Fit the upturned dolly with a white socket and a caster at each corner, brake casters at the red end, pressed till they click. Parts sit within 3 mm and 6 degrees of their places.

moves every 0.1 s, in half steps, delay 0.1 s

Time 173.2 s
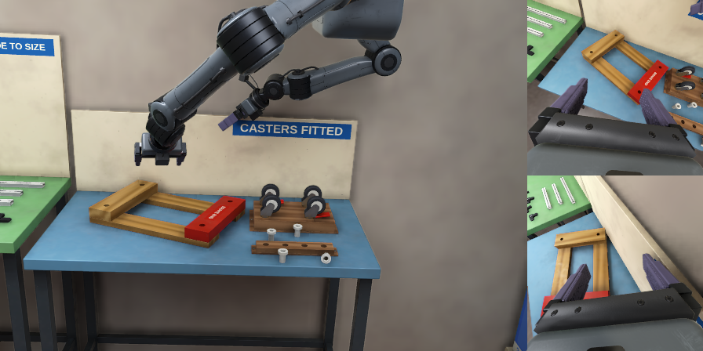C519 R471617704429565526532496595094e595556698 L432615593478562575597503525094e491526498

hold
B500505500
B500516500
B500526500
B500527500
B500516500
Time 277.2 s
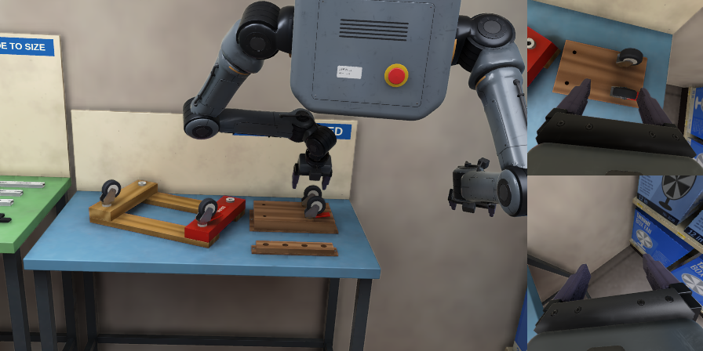C519 R657652621539565565587496452094e629591500 L541653657495583556600502505083e458591617

L530512508
L516506506500502500500
hold
hold
hold
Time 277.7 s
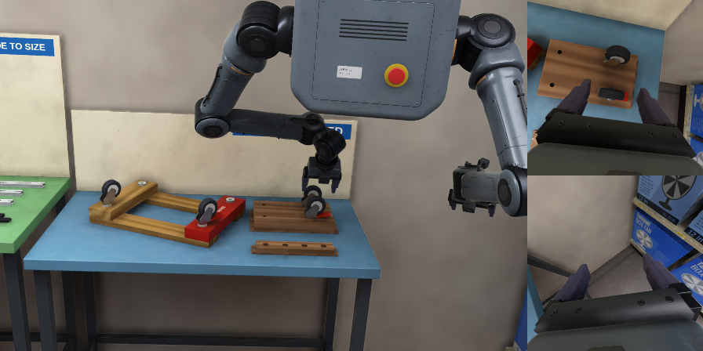C519 R657652621539565565587496452094e629591500 L547655658496583556600503503083e465592622

hold
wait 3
L498506501497500500500
L498516501494500499500
L497536500492502499500
L500552500490502500500
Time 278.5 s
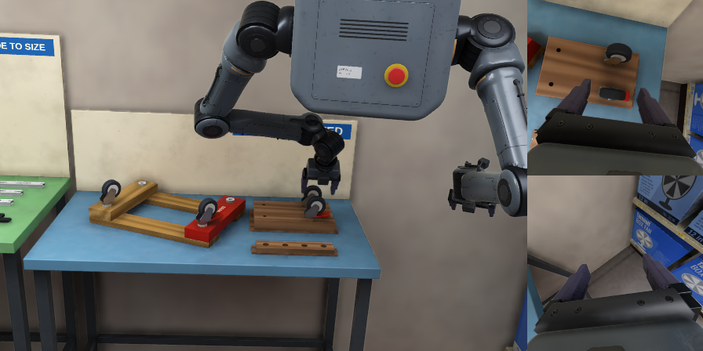C519 R657652621539565565587496452094e629591500 L547658658497585553600502502083e465592621

L498554501e508488519
L499550498
L497536500
L498520501
L500510500
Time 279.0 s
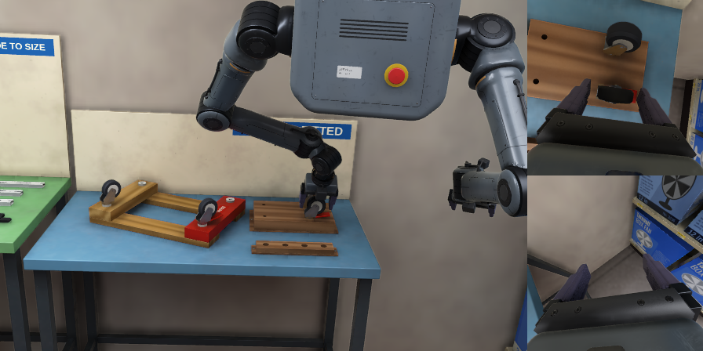C519 R657652621539565565587496452094e629591500 L546670659497586550600502502083e467588627

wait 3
L500498500500500500460
L500500500500500500460
L500500500500500500460
hold
hold
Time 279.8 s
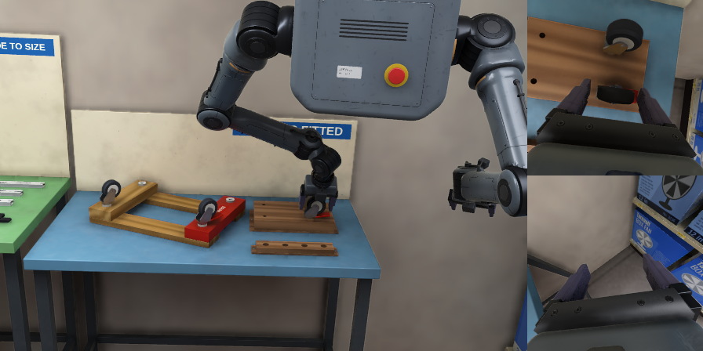C519 R657652621539565565587496452094e629591500 L546671659497586550600502502083e467588628

L500500500500500500460
L500500500500500500460
L500500500500500500490
L500496500500500500490
L500486500500500500490
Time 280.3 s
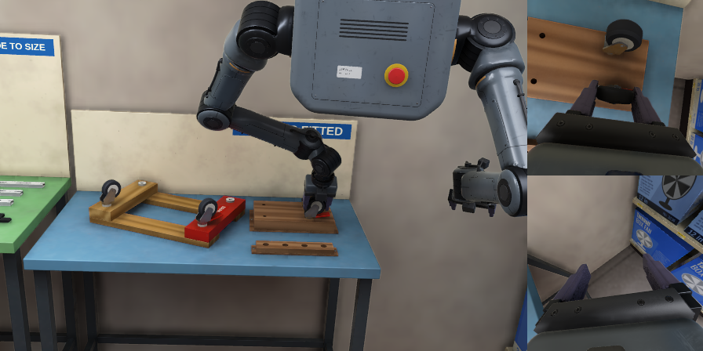C519 R657652621539565565587496452094e629591500 L546671659497586550600502502059e467588628

L502470499
L502456499
L488448504
L467446508500498500500
L443450513500496500500
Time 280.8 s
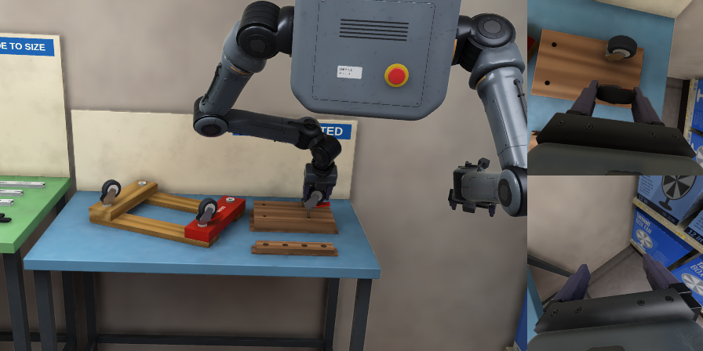C519 R657652621539565565587496452094e629591500 L545660659497587550600502502059e464591622

L421458516500494500500
L411468519500494500500
L407476521500492500500
L406484522502490499500
L404490520502490499500
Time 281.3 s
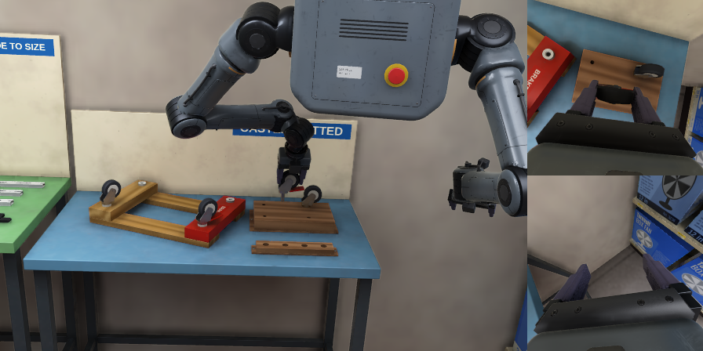C519 R657652621539565565588496452094e629591500 L522651664495587550600501508059e449589610

L403492522500490500500
L404498520499490498500
L408502518500492497500
L414506516502494499500
L427508514500496500500
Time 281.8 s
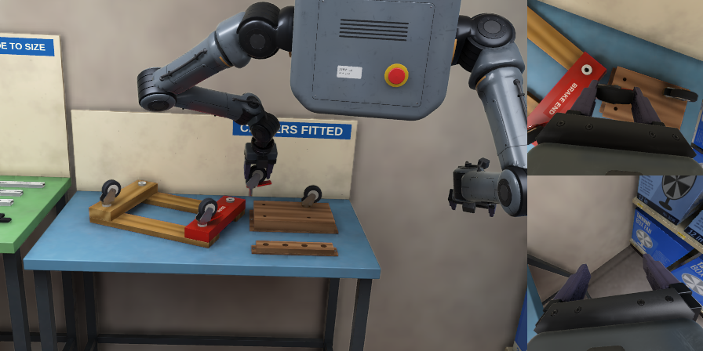C519 R657652621539565565588496452094e629591500 L495650669492587549599500517059e430571606

L443510513
L458508510500498500500
L472506505
L485504503
hold
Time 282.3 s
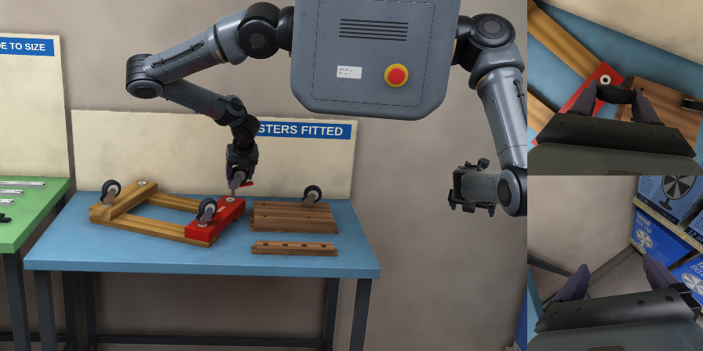C519 R657652621539565565587496452094e629591500 L483653672491587549598500519059e424562603

hold
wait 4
L499500506
L498502514
L497504524
L495504528
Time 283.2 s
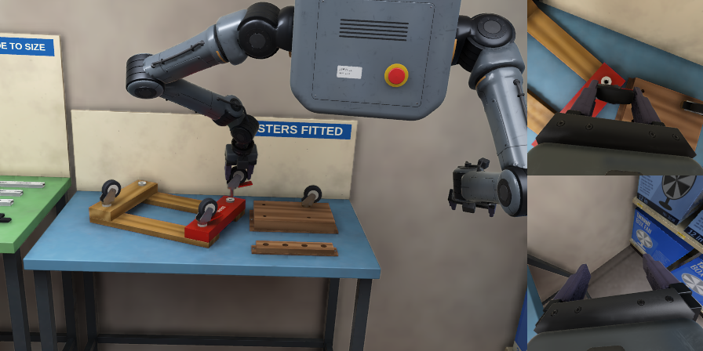C519 R657652621539565565587496452094e629591500 L482653673491587549598500519059e424562603

L494506523
L495510518
L498512511
L499512506
L500512500
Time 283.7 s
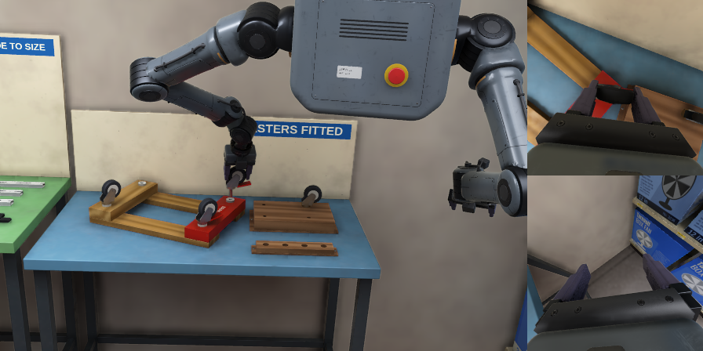C519 R657652621539565565587496452094e629591500 L481656679491587549598500519059e426565605

L500516500
L500520500
L500522500
L502524499
L500526497
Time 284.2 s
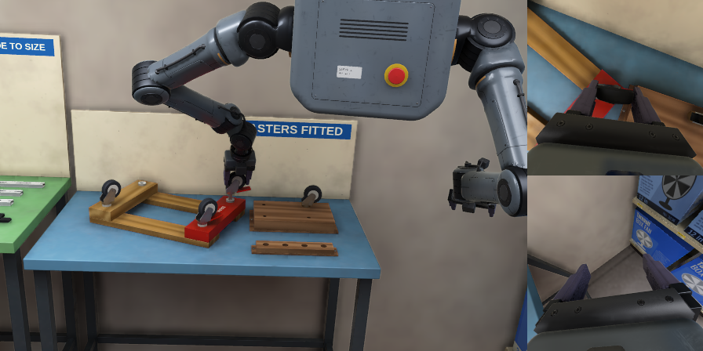C519 R657652621539565565587496452094e629591500 L481661679491587549598500518059e427567605

L500522497
L500518497
L499514496
L500514493
L500516493499500498500
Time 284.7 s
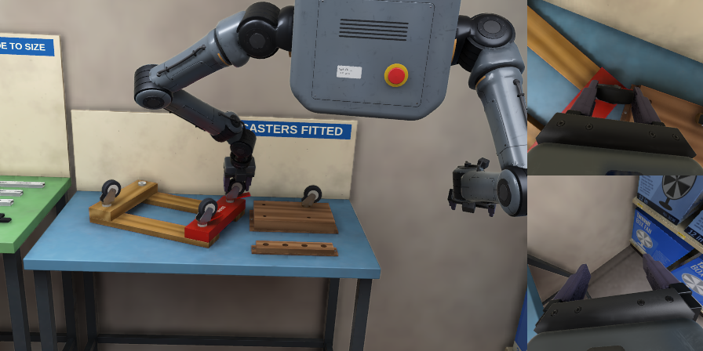C519 R657652621539565565587496452094e629591500 L481666679490587549598500519059e428569605

hold
hold
L501508494
L500502497
L501496502
L501492502
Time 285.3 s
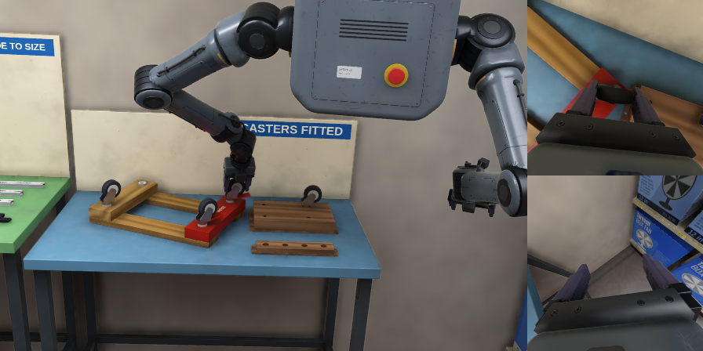C519 R657652621539565565587496452094e629591500 L481666679490586549598500519059e428569605

L501492504
hold
hold
hold
L501492504500500500524
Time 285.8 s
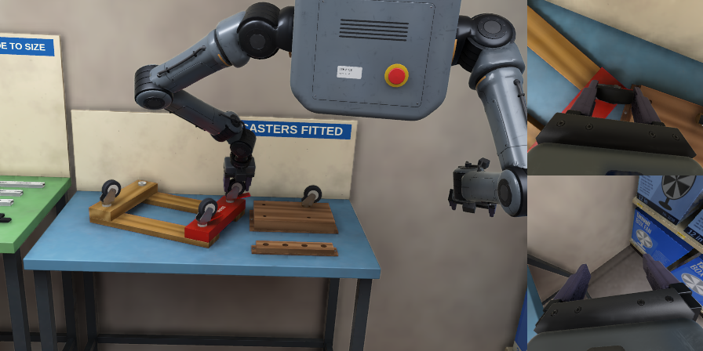C519 R657652621539565565587496452094e629591500 L481666679491587549598500519059e428569605

L501492502
hold
hold
hold
hold
